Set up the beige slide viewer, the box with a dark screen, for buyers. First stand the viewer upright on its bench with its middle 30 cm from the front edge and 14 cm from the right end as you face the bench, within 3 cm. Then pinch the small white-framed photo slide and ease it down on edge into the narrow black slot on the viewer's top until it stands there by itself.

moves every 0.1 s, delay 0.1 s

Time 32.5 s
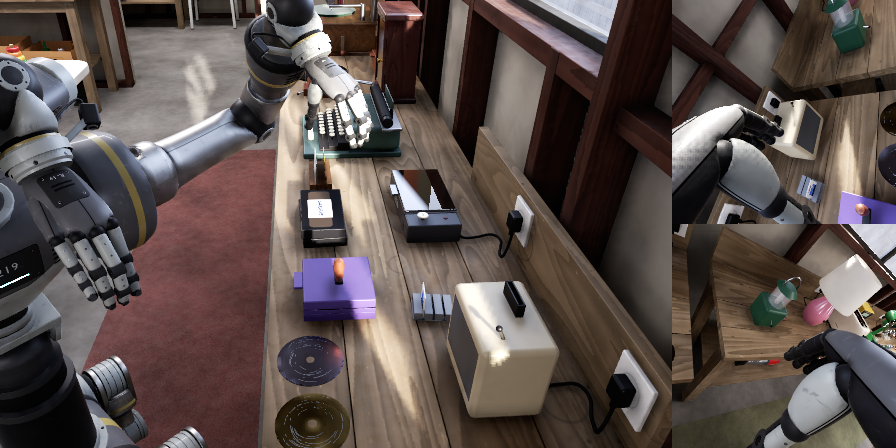C533 R439594368500600500575500434081t513490603i518589604m503590605r489590602l476588586e378555317 L499592456500600500425500566081t513510603i518411604m503411605r489410602l476412586e458611513

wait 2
Li501500500r500509501l500502501
Lm501500500r500536496l502520506
Li502500500m502500500r502553473l505545497
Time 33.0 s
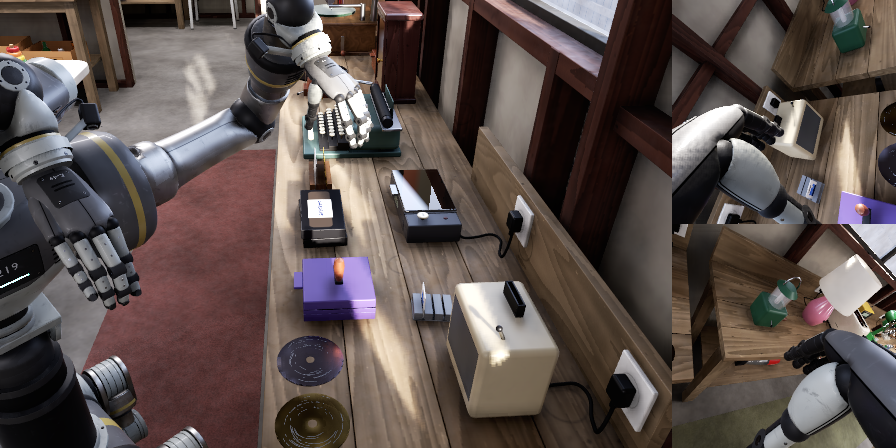C533 R439594368500600500575500434081t513490603i518589604m503590605r489590602l476588586e378555317 L499592456500600500425500566081t513510603i518411604m503411605r489416603l477414587e458611513

Lr502543457l506551473
Lr502519463l503531461
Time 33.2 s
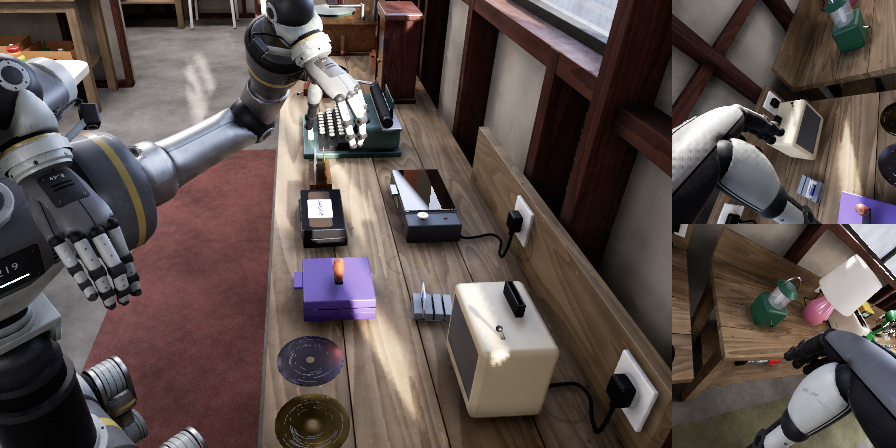C533 R439594368500600500575500434081t513490603i518589604m503590605r489590602l476588586e378555317 L499592456500600500425500566081t513510603i519411604m505411605r490458586l480448589e458611513

Ll501509472
Ll501500489
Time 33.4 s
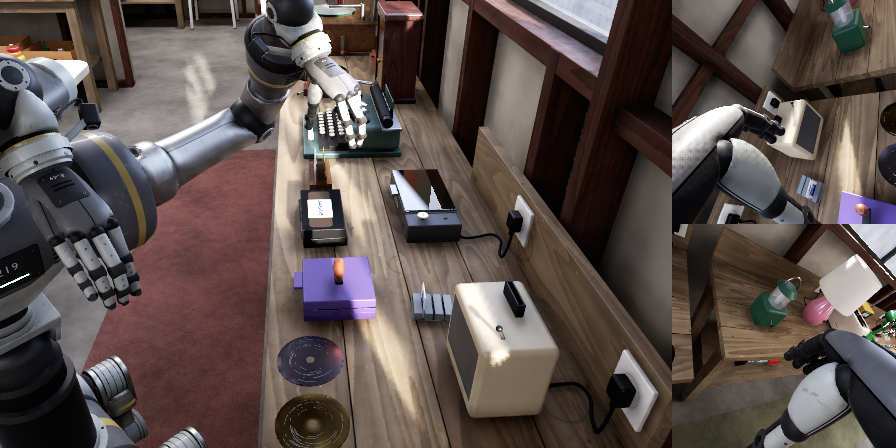C533 R439594368500600500575500434081t513490603i518589604m503590605r489590602l476588586e378555317 L499592456500600500425500566081t513510603i520411604m505411605r491467561l482468558e458611513

Li500501501r500499496l501500495
L508504496500497500500t500497501i500506501m500504500
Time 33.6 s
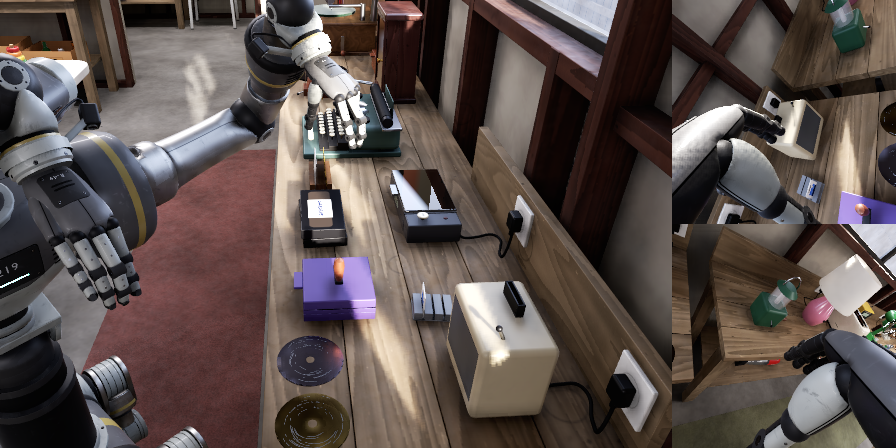C533 R439594368500600500575500434081t513490603i518589604m503590605r489590602l476588586e378555317 L499592456500600500425500566081t513511603i520411604m505411605r491467559l482468553e458611513

L521510489500493499500t500493501i500510501m500507500e509501494
L533515483500489499500t500490501i500510500m500510500e515502490
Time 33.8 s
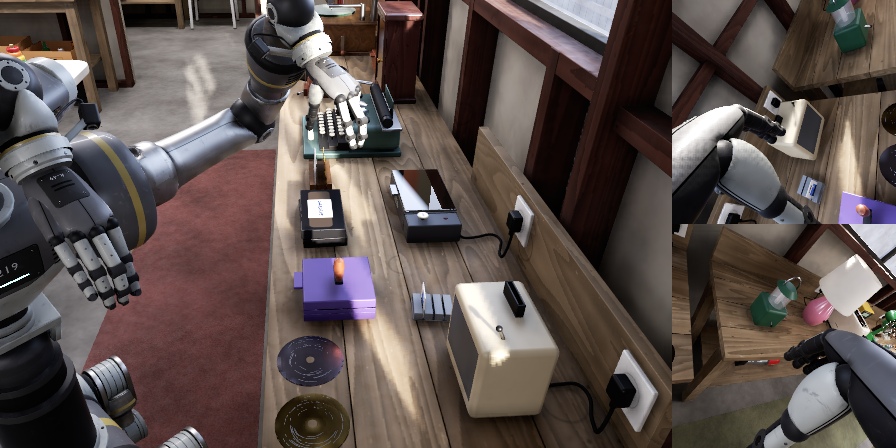C533 R439594368500600500575500434081t513490603i518589604m503590605r489590602l476588586e378555317 L502594455500600500423500563081t513509604i520416606m505413605r491466556l482468551e460611512

L540517480499487498500t500489500i500507499m500510500e516500489
L542518479499486498500t500490500i500506499m500511500
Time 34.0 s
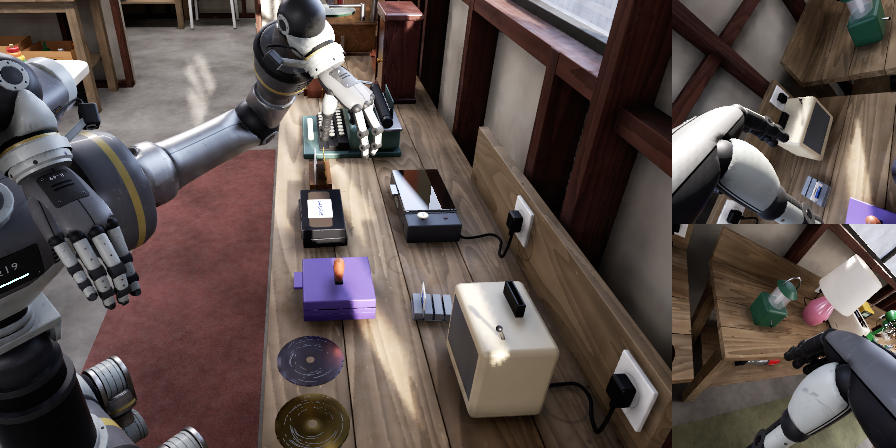C533 R439594368500600500575500434081t513490603i518589604m503590605r489590602l476588586e378555317 L510597450501600500417501556068t513502605i520423606m505419605r491466556l482468550e464611509

L542518479499486498500t500490500i500508500m500511500
L543520478500485498500t500489500i500510500m500511500
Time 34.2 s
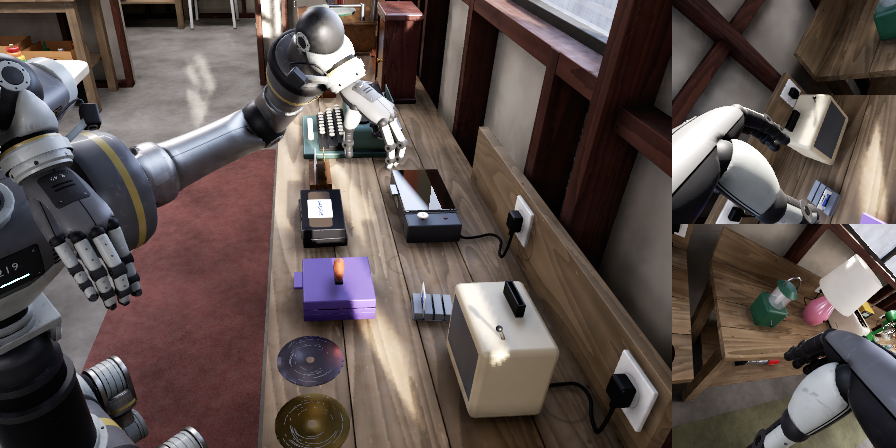C533 R439594368500600500575500434081t513490603i518589604m503590605r489590602l476588586e378555317 L519601446502600499412502547057t513496604i520427605m505426605r491466556l482468550e467610506

L544520477500485498500t500488500i500511500m500511500
L544519477499486498500t500494500i500502500m500503500
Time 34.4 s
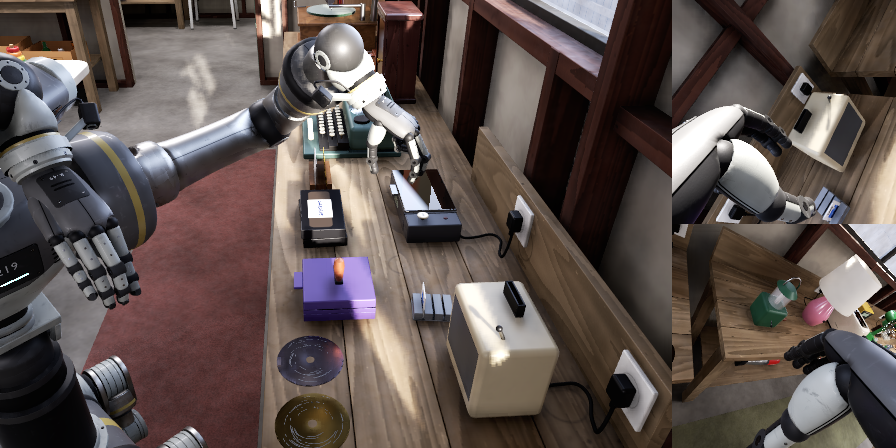C533 R439594368500600500575500434081t513490603i518589604m503590605r489590602l476588586e378555317 L529605441503600500407503537043t513489605i520433606m505433605r491466556l482468550e471608502

L543519478499486498500t501480496i499510498m500510497r500500498l500500498
L543520479500485498500t500501500i500503500m500502500r500500499l500499500
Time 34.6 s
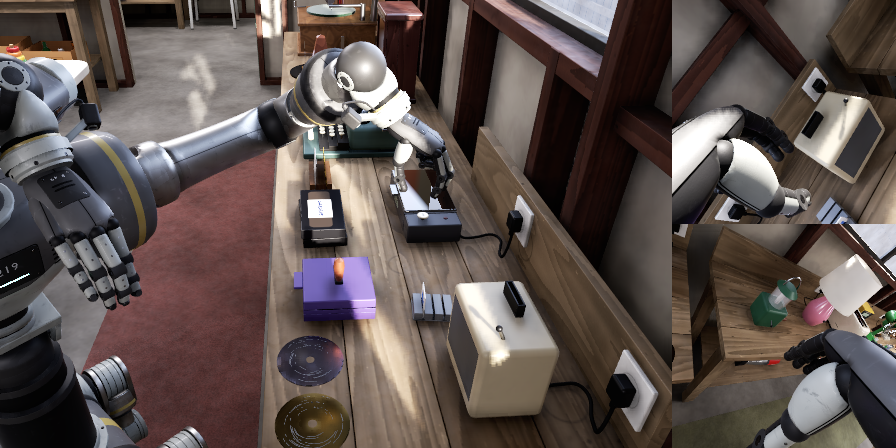C533 R439594368500600500575500434081t513490603i518589604m503590605r489590602l476588586e378555317 L538609436504600499404504527035t513484604i520436605m505436605r491466556l482468550e476606497

L543520478500485498500t500501500r500500501e520488473
L542521478499486497500m500498501r500500501l500500501
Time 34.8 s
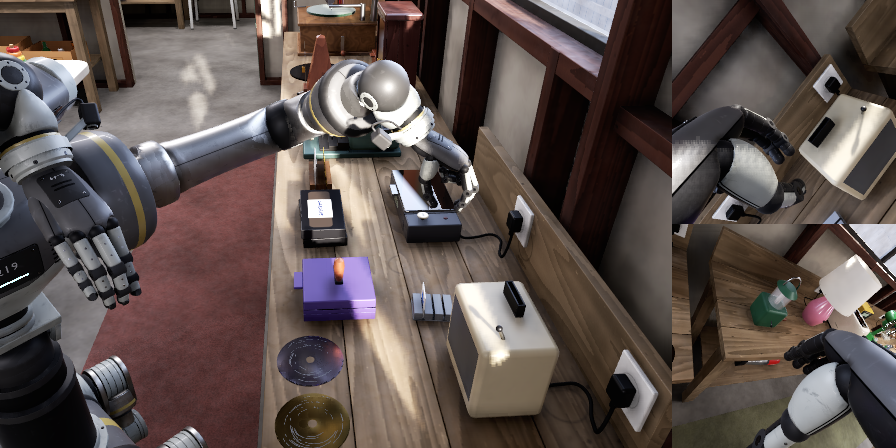C533 R439594368500600500575500434081t513490603i518589604m503590605r489590602l476588586e378555317 L548614431505600500401505516026t513479604i519441605m505440604r492466555l482467550e480604491

L541521479499486497500
L539528480499487498500e517490468
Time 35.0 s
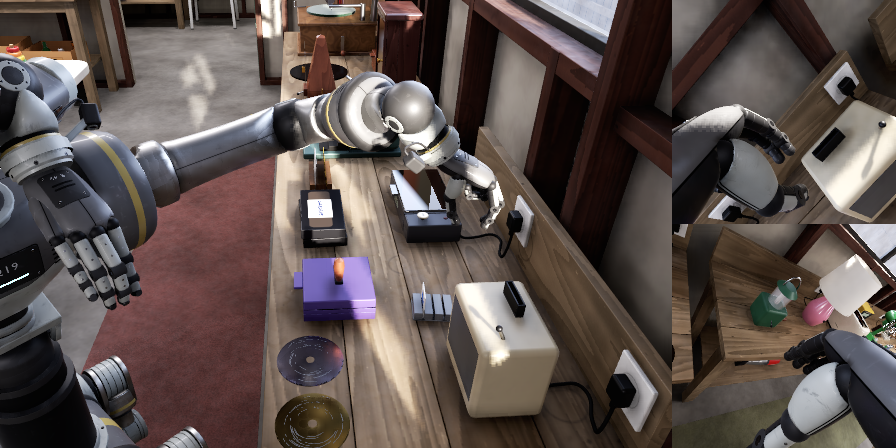C533 R439594368500600500575500434081t513490603i518589604m503590605r489590602l476588586e378555317 L557618427507600500400507505030t513482604i520440605m505439605r492466556l482467550e484602485

L536532481499491499500e514491470
L527533487500495499500e510497478
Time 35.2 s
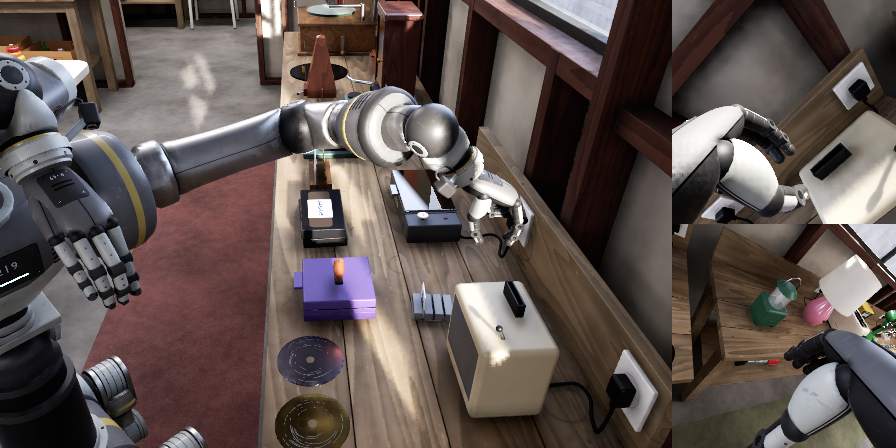C533 R439594368500600500575500434081t513490603i518589604m503590605r489590602l476588586e378555317 L565625422508600501400508496030t513482604i520440605m505439605r492466556l482467550e487600478

L515534493e505501489
L507525497e502501496
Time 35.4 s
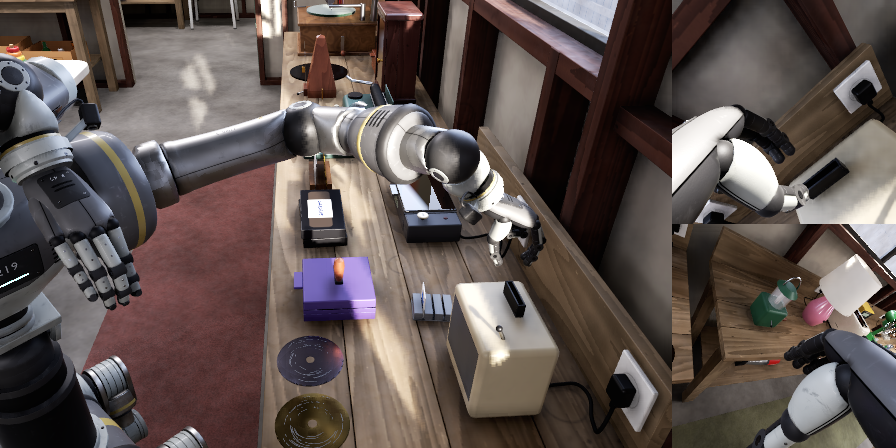C533 R439594368500600500575500434081t513490603i518589604m503590605r489590602l476588586e378556317 L570632420508600501401508493030t513482604i520440605m505439605r492466556l482467550e488600475

L502511499e500499499
hold
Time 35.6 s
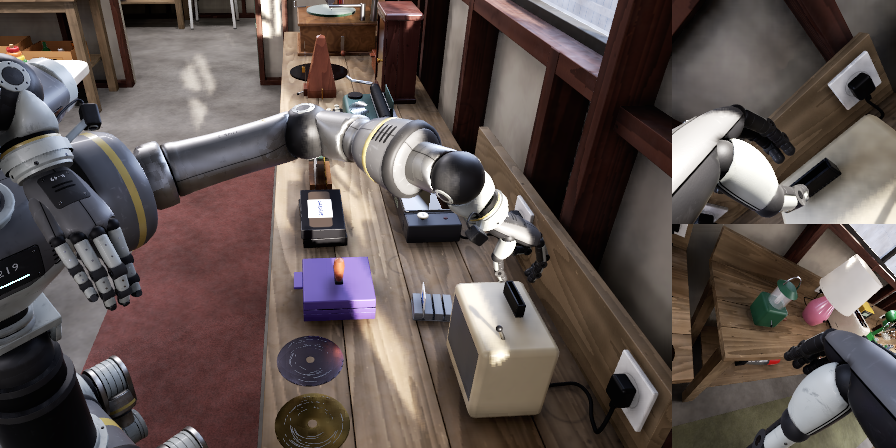C533 R439594368500600500575500434081t513490603i518589604m503590605r489590602l476588586e378555317 L571637419509600501401509493030t513482604i520440605m505439605r492466556l482467550e488600475

hold
hold
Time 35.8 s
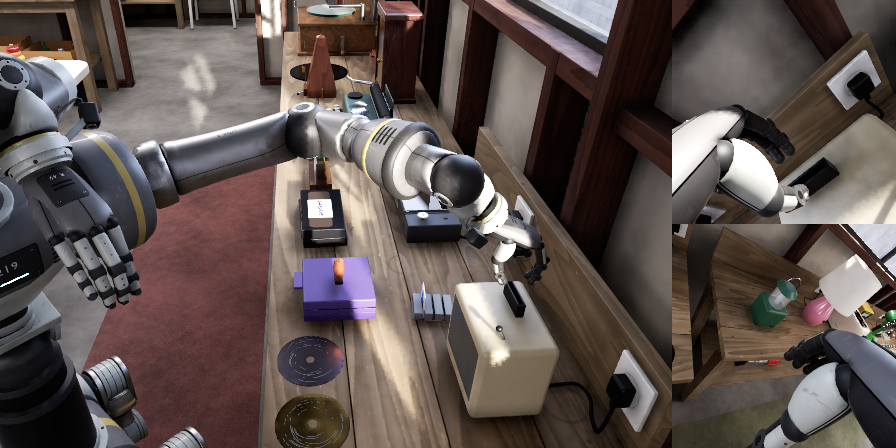C533 R439594368500600500575500434081t513490603i518589604m503590605r489590602l476588586e378555317 L571636420509600501401509493030t513482604i520440605m505439605r492466556l482467550e488600475

hold
L503509496
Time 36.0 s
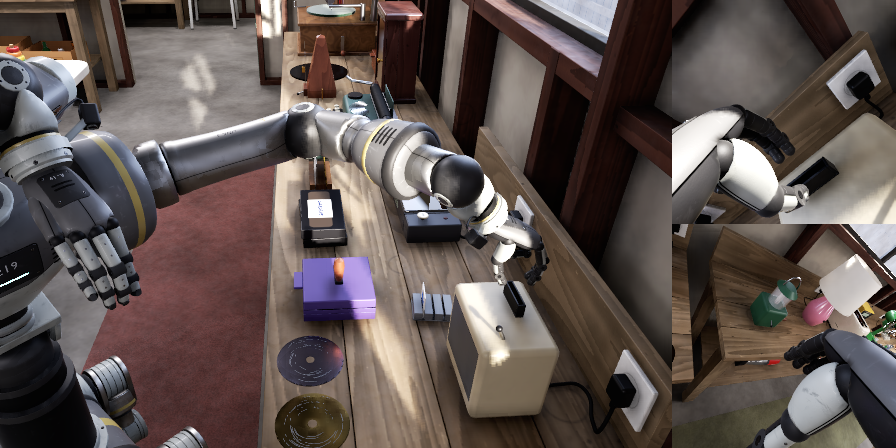C533 R440594368500600500575500434081t513490603i518589604m503590605r489590602l476588586e378555317 L571637419509600501401509493030t513482604i520440605m505439605r492466556l482467550e488600475

L506518493
L506522494e503499492
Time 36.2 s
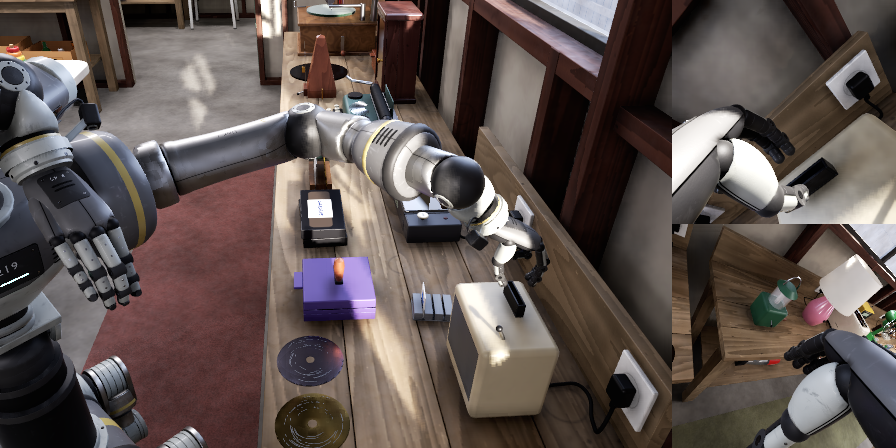C533 R439594368500600500575500434081t513490603i518589604m503590605r489590602l476588586e378555317 L572639418509600501401509494030t513482604i520440605m505439605r492466556l482467550e489600473

L503521497e501500497
L500515499
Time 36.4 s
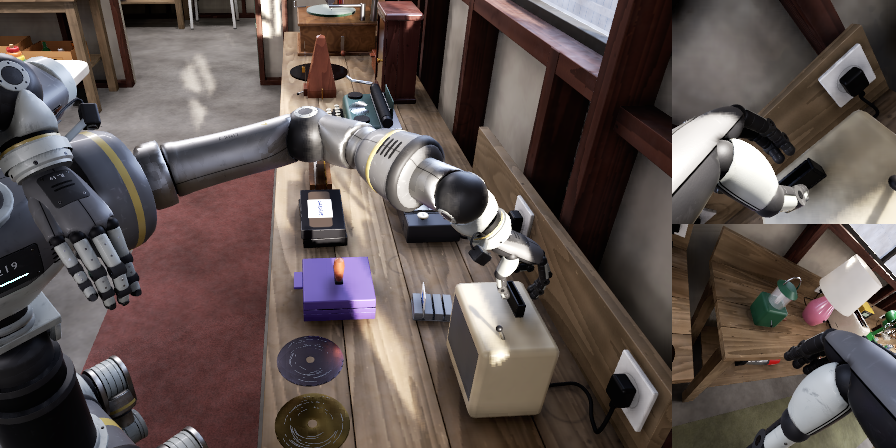C533 R440594368500600500575500434081t513490603i518589604m503590605r489590602l476588586e378555317 L573644417508600501401509493030t513482604i520440605m505439605r492466556l482467550e490600472

L499512500
L500507500
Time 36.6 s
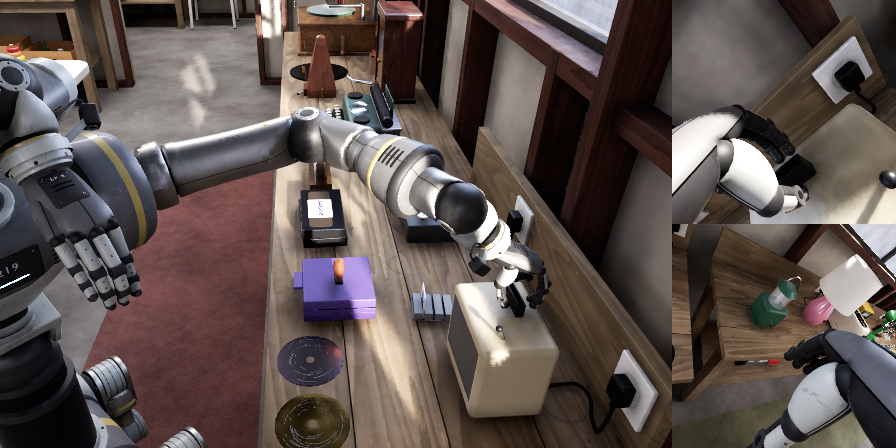C533 R439594368500600500575500434081t513490603i518589604m503590605r489590602l476588586e378555317 L573647417509600501401509493030t513482604i520440605m505439605r492466556l482467550e490601472

hold
hold
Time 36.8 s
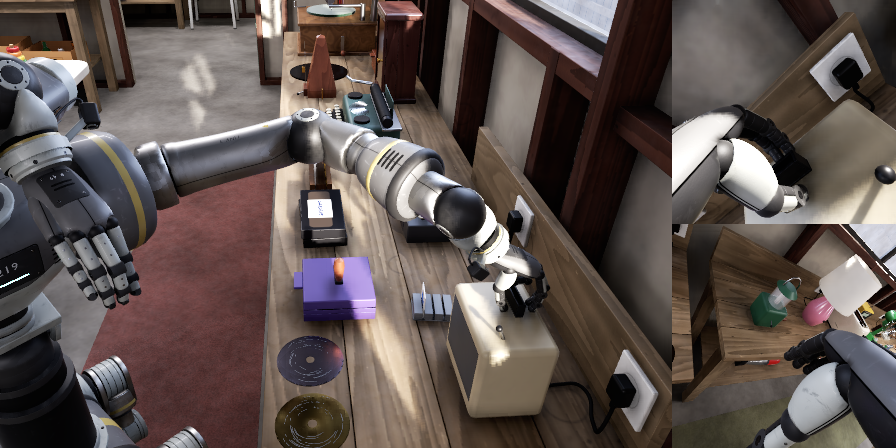C533 R439594368500600500575500434081t513490603i518589604m503590605r489590602l476588586e378555317 L573648417509600501401509494030t513482604i520440605m505439605r492466556l482467550e490601472

Lt500498501i500504500m500503501
Lt500496501i500505500m500504501
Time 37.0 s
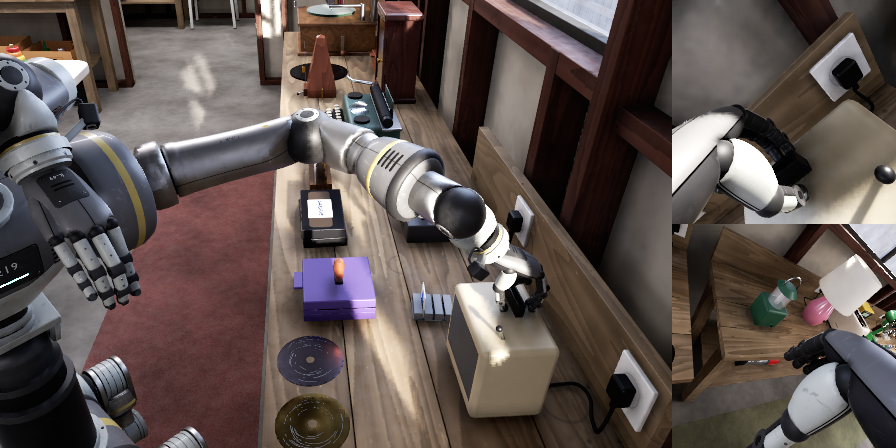C533 R439594368500600500575500434081t513490603i518589604m503590605r489590602l476588586e378555317 L573648417509600501401509494029t513481604i520441606m505440605r492466556l482467550e490601472

Li500506500m500505500
Lt500494500i500506500m500506500
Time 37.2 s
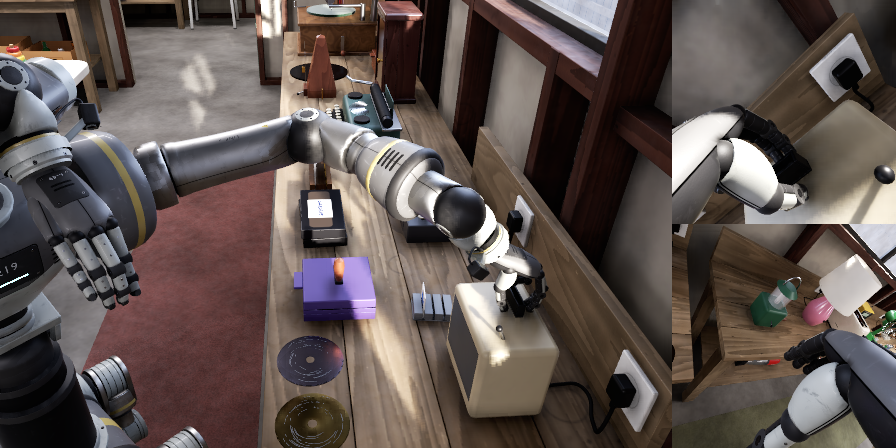C533 R439594368500600500575500434081t513490603i518589604m503590605r489590602l476588586e378555317 L573648417509600501401509494024t513480605i520444606m505443606r492466556l482467550e490601472

Lt500493500i500506500m500506500
Li500506500m500506500
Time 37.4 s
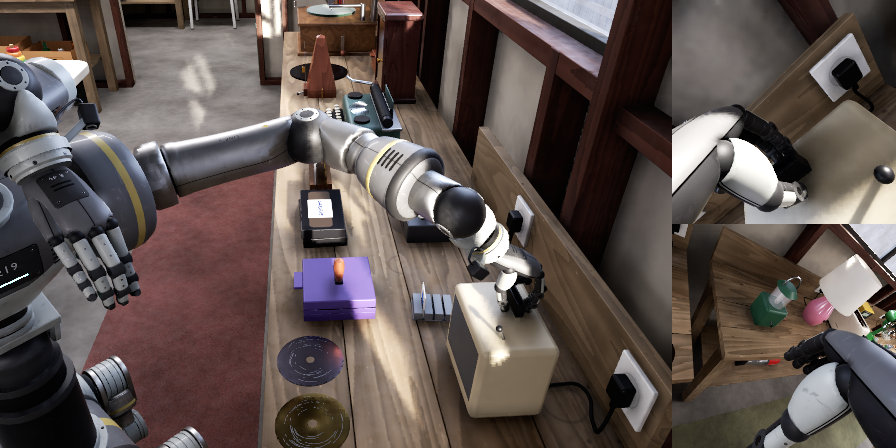C533 R439594368500600500575500434081t513490603i518589604m503590605r489590602l476588586e378555317 L573648417509600501401509494017t512477605i520448606m505447606r492466556l482467550e490601472

Lt500493500i500506500m500506500
Lt500493499i500501499m500506499
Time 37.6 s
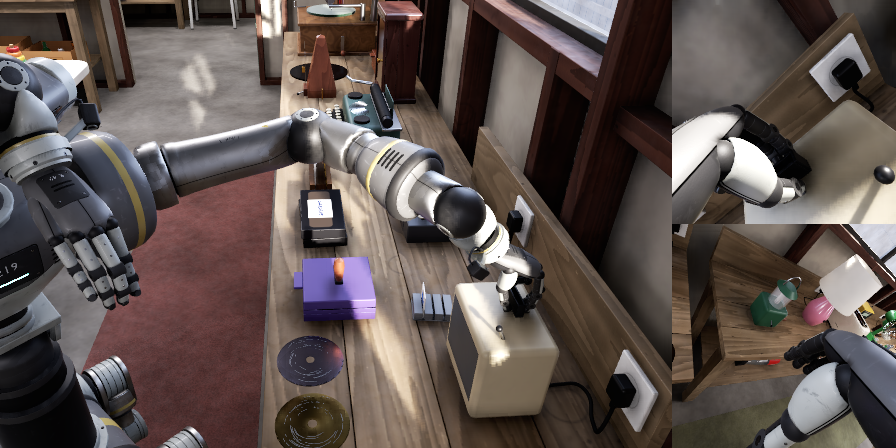C533 R439594368500600500575500434081t513490603i518589604m503590605r489590602l476588586e378555317 L573648417509600501401509494012t513474605i520450606m505450606r492466556l482467550e490601472

Lt500493499i500500499m500501499
Lt501489496i499508497m500506497l500500499
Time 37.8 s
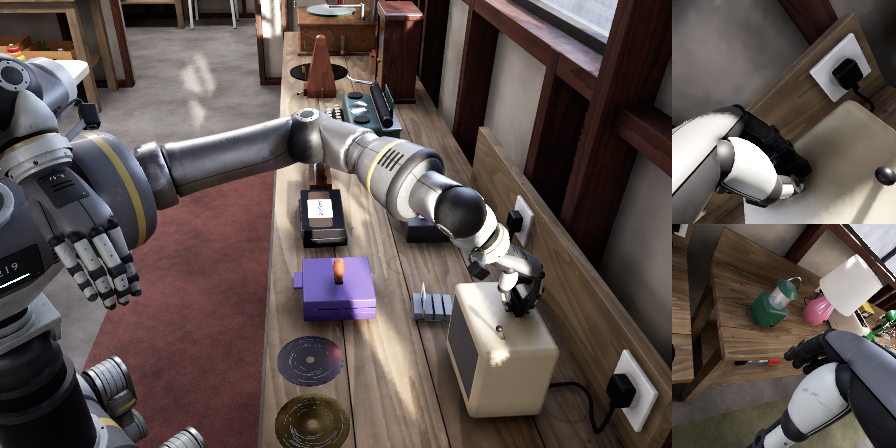C533 R439594368500600500575500434081t513490603i518589604m503590605r489590602l476588586e378555317 L573648417509600501401509494010t512473605i520450606m505450606r492466556l482467550e490601472

Lt503473488i497517494m499514493r500500498l500500498
Lt506461476i495524489m498522487l501500498
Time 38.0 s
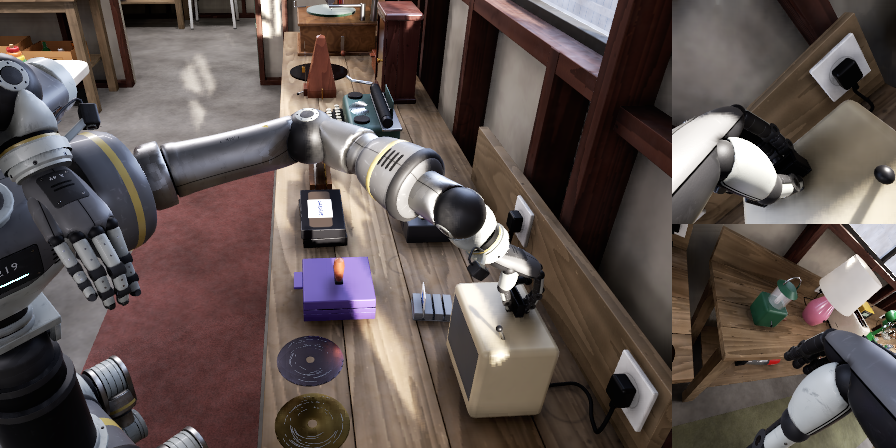C533 R439594368500600500575500434081t513490603i518589604m503590605r489590602l476588586e378555317 L573648417509600501401509494007t513471605i520452606m506451605r492466555l482467549e490601472

L500497500t507458472i494525487m498522486r500500497l501500498
L499488500l501499498
L492482496r500500498l501500498
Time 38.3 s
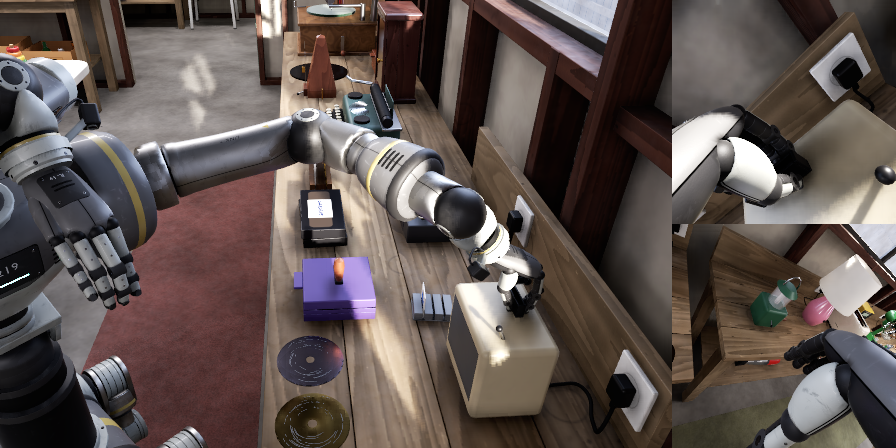C533 R440594368500600500575500434081t513490603i518589604m503590605r489590602l476588586e378556317 L573648417508600501401508493006t513471604i521452606m505452605r492466553l482467548e490601472

L481480490499500501500r500500498l500500498
L472485485499500503500i494522488r500500498l500500498
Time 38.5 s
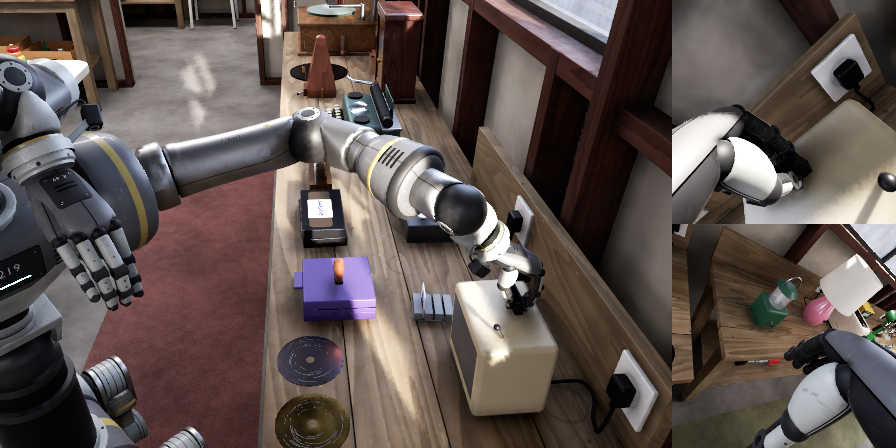C533 R440594368500600500575500434081t513490603i518589604m503590605r489590602l476588586e378555317 L571645416508600501401508493006t512472605i520453605m505452605r492466552l483467547e489600473

L470489484500500504500
L470493484500500504500t508457471m499519489r500500498l500500498
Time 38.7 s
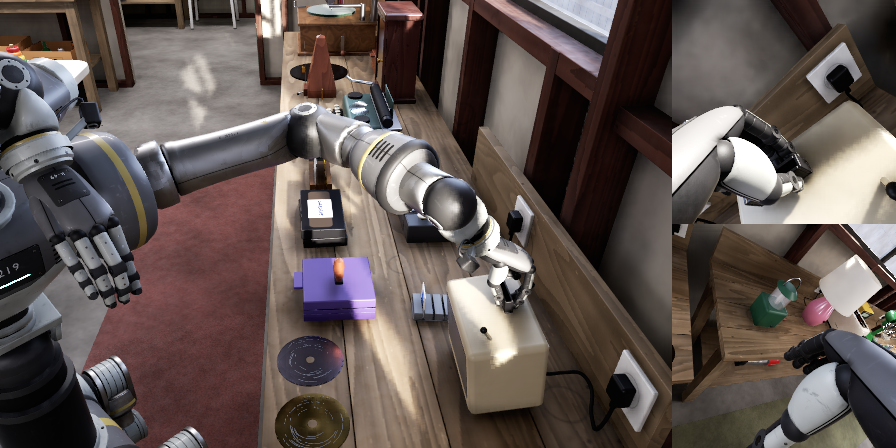C533 R439594369500600500575500434081t513490603i518589604m503590605r489590602l476588586e378555317 L565643413506600500400506493006t512472605i521454605m505453604r492466551l482467545e488598474

L471494484499500504500
L474497486
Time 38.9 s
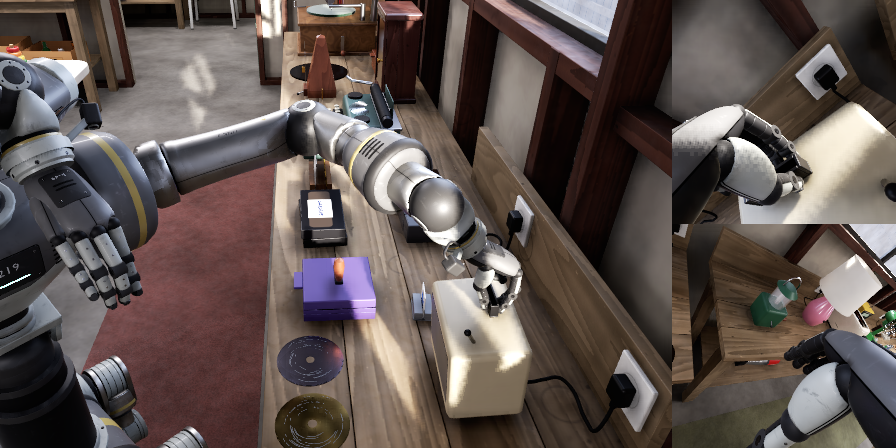C533 R440594368500600500575500434081t513490603i518589604m503590605r489590602l476588586e378555317 L558642409503600500400503493006t512472605i521454605m505453605r492467550l482467544e488598474

L479499489500500503500r500499499l500499499e501501498
L487502493
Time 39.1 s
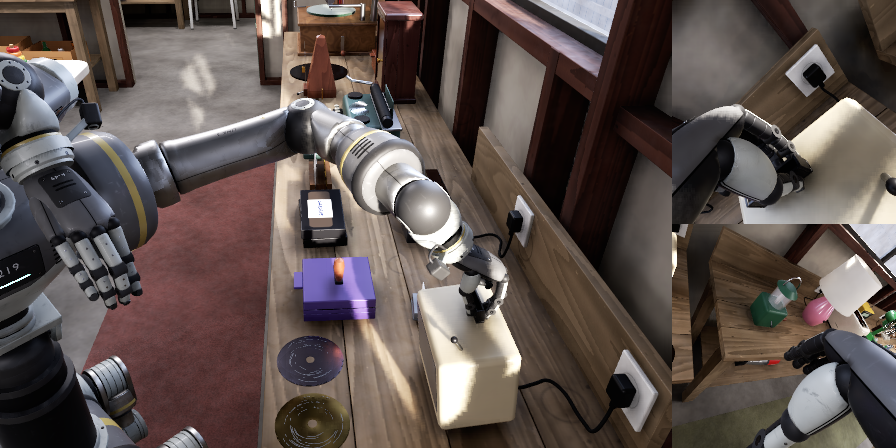C533 R440594368500600500575500434081t513490603i518589604m503590605r489590602l476588586e378555317 L553643406501600500400501493006t513472605i521454605m505453605r492467549l482467544e488598474

L495504496500501502500
L499504498500501502500
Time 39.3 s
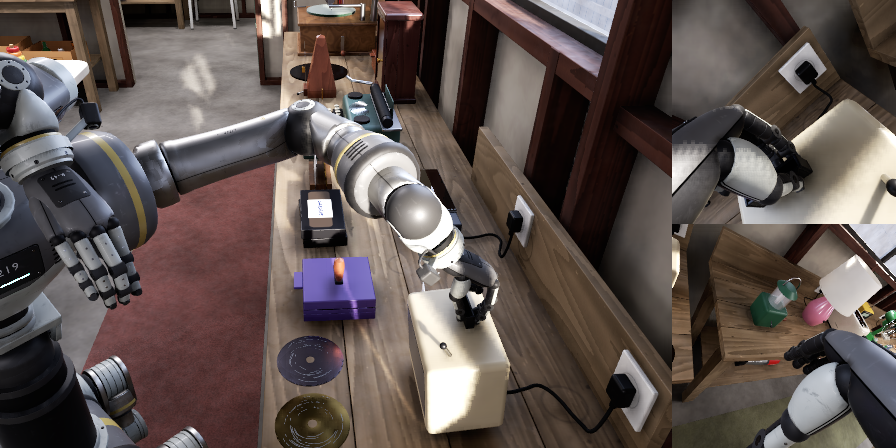C533 R440594368500600500575500434081t513490603i518589604m503590605r489590602l476588586e378555317 L551644405500600500400500493007t513473605i521454605m505453605r492466548l482466543e488598474

L501504500500500502500t507456470r500499499l500499499
L501504500
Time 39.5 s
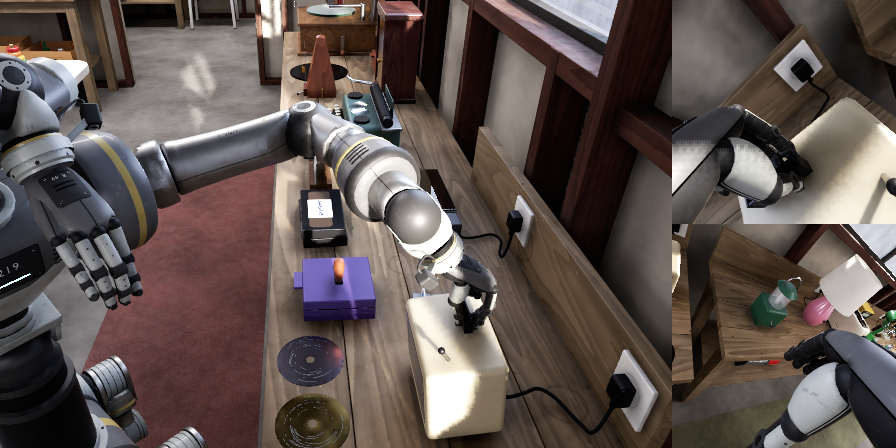C533 R440594368500600500575500434081t513490603i518589604m503590605r489590602l476588586e378555317 L551645405499600500400499494007t513473605i521454605m505453605r492466548l482466543e489599473

L501505500
L501504499
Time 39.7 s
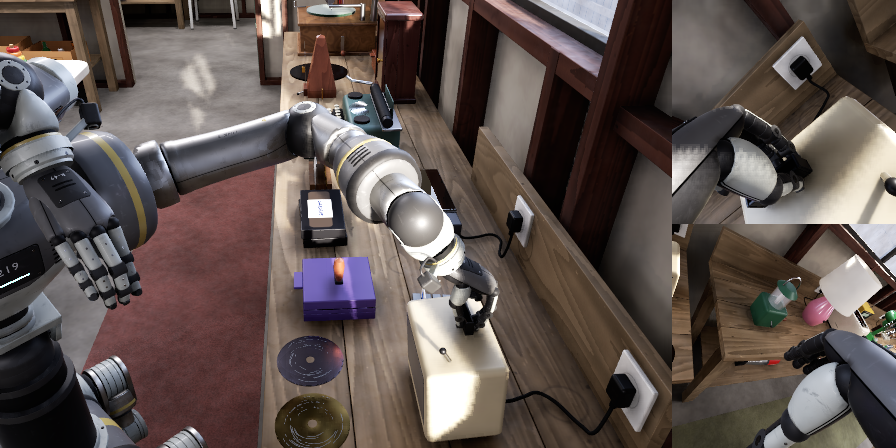C533 R440594368500600500575500434081t513490603i518589604m503590605r489590602l476588586e378555317 L551647405499600500400499493006t513472605i521453605m505453605r492465547l482465542e489599473

hold
hold
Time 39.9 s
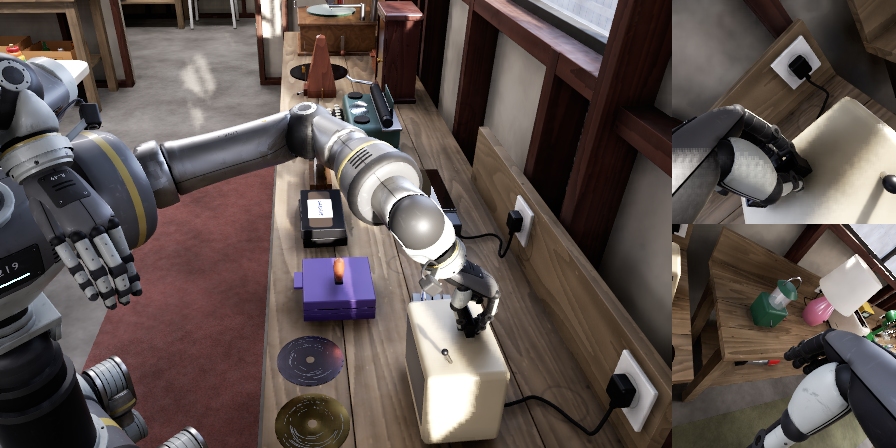C533 R440594368500600500575500434081t513490603i518589604m503590605r489590602l476588586e378555317 L552648405498600500400498493006t513472605i521453605m505453605r492465547l482465542e489599473

L499499501
hold
L499502501500500500500t503475489i496512495m500510495
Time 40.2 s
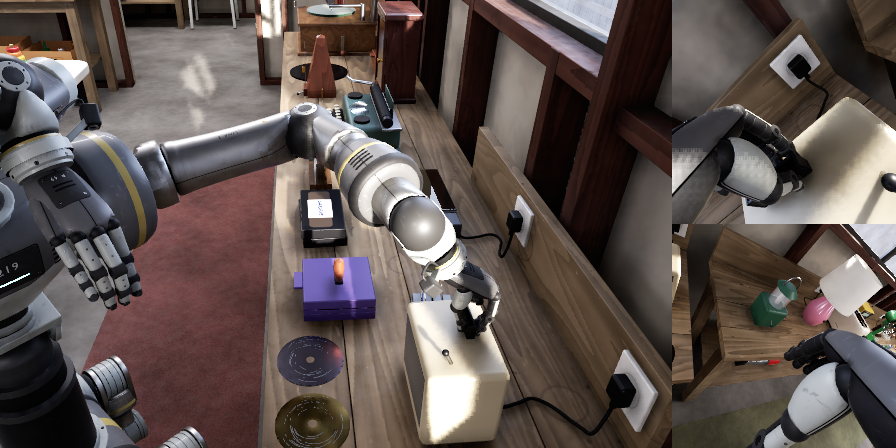C533 R440594368500600500575500434081t513490603i518589604m503590605r489590602l476588586e378555317 L552648405498600500400498493006t513472605i521453605m505453605r492465547l482465542e489599473

Lt500501500i500501500m500501500
Li501500500m499500500
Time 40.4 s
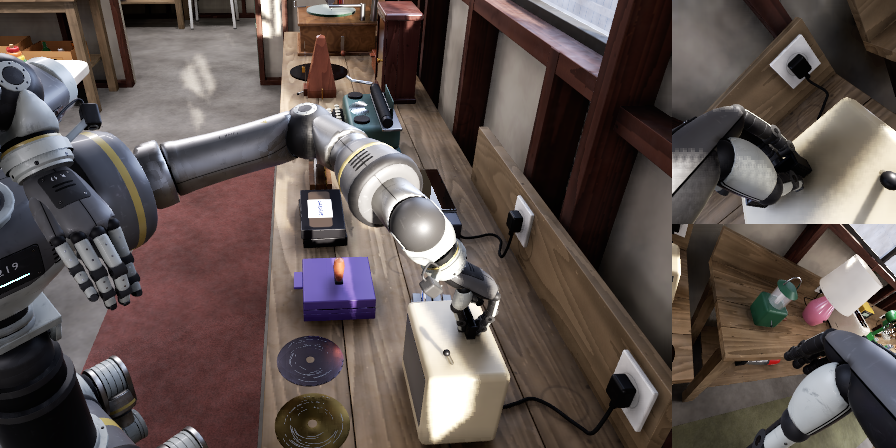C533 R439594368500600500575500434081t513490603i518589604m503590605r489590602l476588586e378555317 L552648405499600500400499493008t513472605i520452606m505452606r492465547l482465542e489599473

Li501500500m499500500
Lt500500499i500500499m500500499
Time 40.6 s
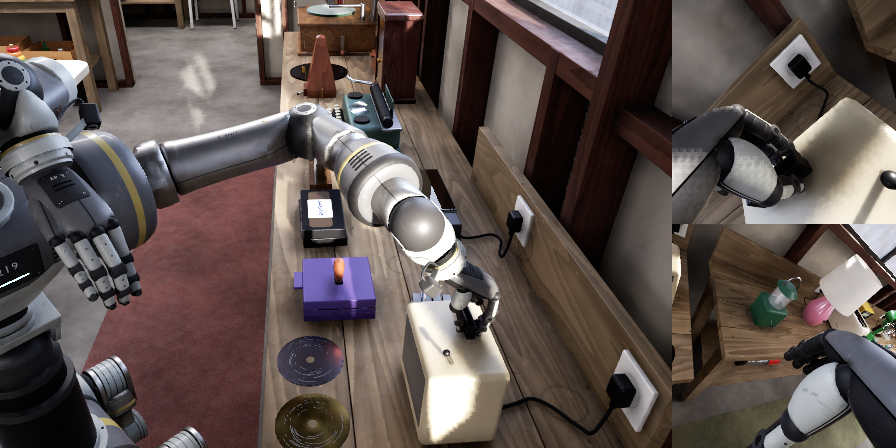C533 R439594368500600500575500434081t513490603i518589604m503590605r489590602l476588586e378555317 L552648405498600500400498493011t513474605i522451606m504451606r492465547l482465542e489599473

Li499500499m500499499
Lt500504499i499496499m500496499
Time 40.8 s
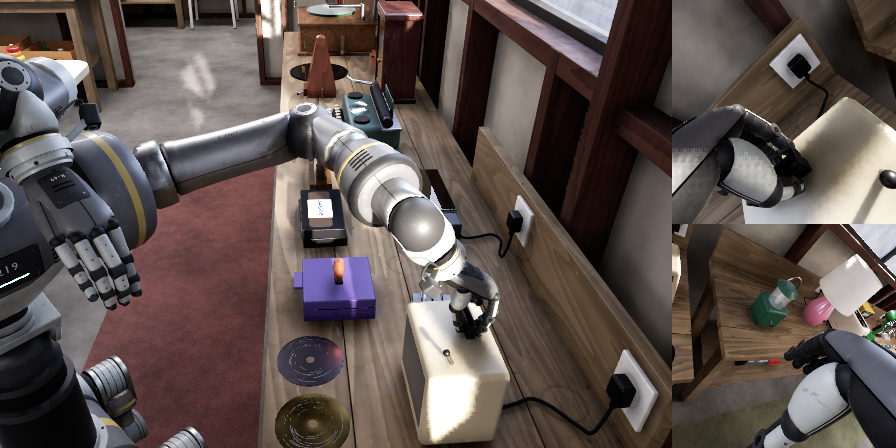C533 R439594368500600500575500434081t513490603i518589604m503590605r489590602l476588586e378555317 L552648405498600500400498493012t513474604i522450606m504450605r492465547l482465542e489599473

Lt500506500i500492499m500491499r500500501l500501501
Lt500506500i499490499m501491500r500501505l500502504
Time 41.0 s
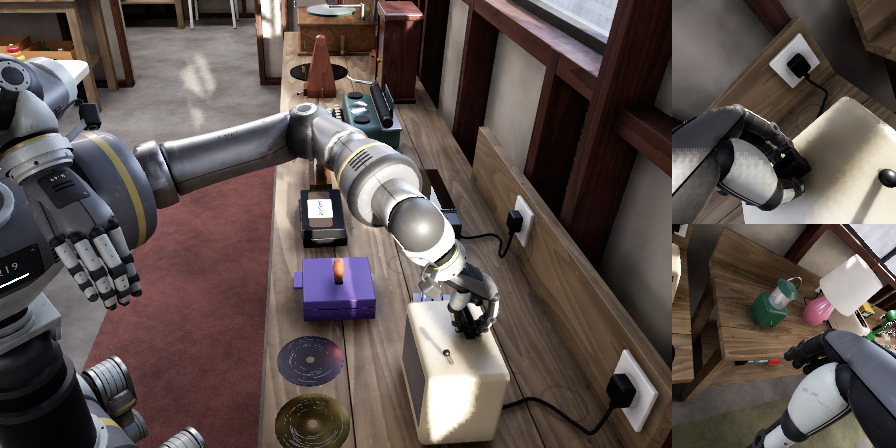C533 R439594368500600500575500434081t513490603i518589604m503590605r489590602l476588586e378555317 L552648405498600500400498494018t513477604i521447605m504446605r492465548l482465543e489599473

L500500500t500503500i499495500m501495500r500501504l500501503
Lm501500501l501501505
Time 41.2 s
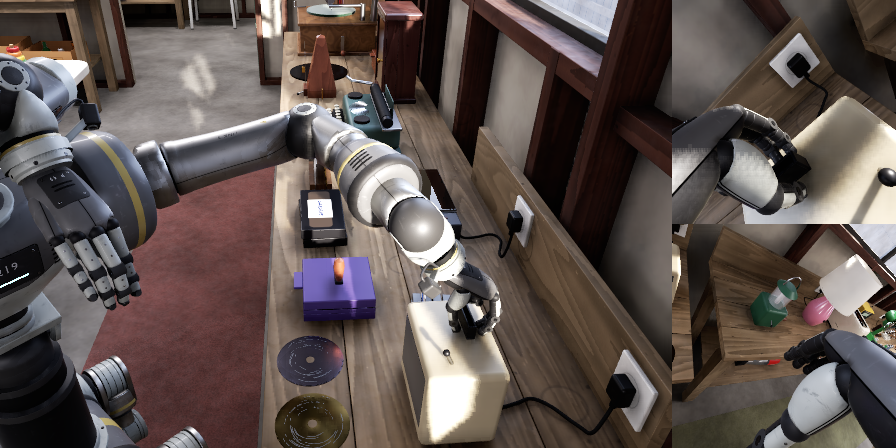C533 R439594368500600500575500434081t513490603i518589604m503590605r489590602l476588586e378555317 L552648405498600500400498493026t513480604i520441605m505441605r492466551l481467545e489599473

Lr500500502
L500491500m500501500l501501503
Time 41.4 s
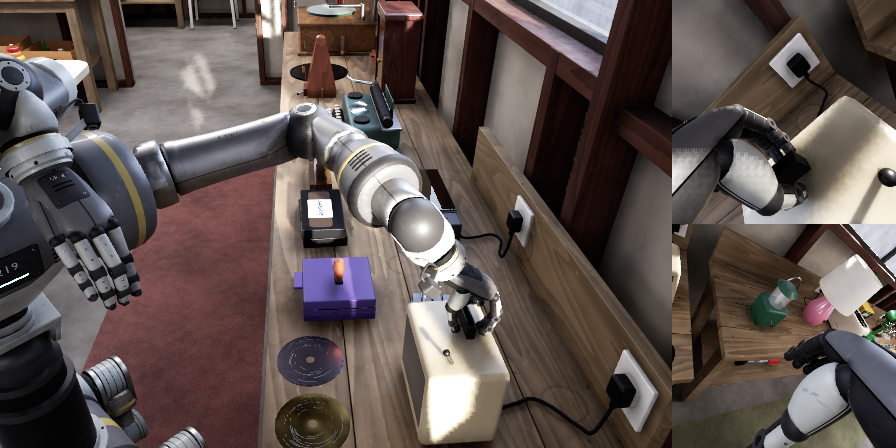C533 R439594368500600500575500434081t513490603i518589604m503590605r489590602l476588586e378555317 L552648405498600500400498493026t513480604i520441605m506442605r492466552l482467548e489599473

L500476501r500500502
L498470512l500500501
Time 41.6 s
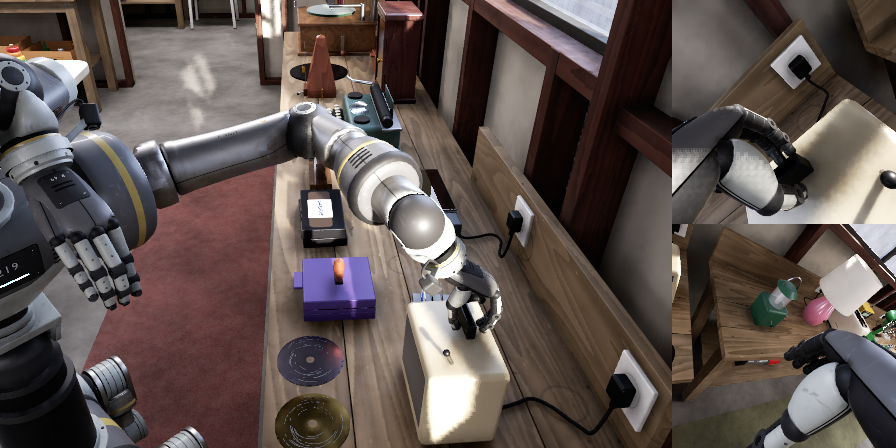C533 R440594368500600500575500434081t513490603i518589604m503590605r489590602l476588586e378555317 L552644405498600500400498493026t513480604i520441605m505442605r492466553l482468549e489598473

L496477530500501499500t500499500r500500502
L494488544500502498500
